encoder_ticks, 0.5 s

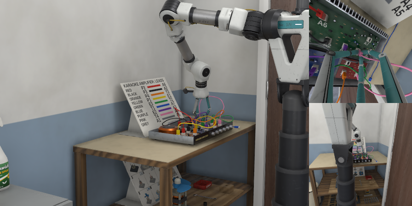R joints 113 54 118 114 -61 -28 -18, -67 -619 894, -23 -24 -95, -95 -18 27, 2, tips 0 -12 196, 5 3 200, -2 4 200. Torso joints 496. Base. Camera 1673 1065 1345, -64 -76 -15, -76 64 0
3333,2657,3386,3348,1357,1725,1843,2,0,-12,196,5,3,200,-2,4,200,496,0,0,2048

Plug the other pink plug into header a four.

3353,2651,3420,3325,1339,1838,1897,47,0,11,187,-34,-20,176,34,-20,176,496,0,0,2048
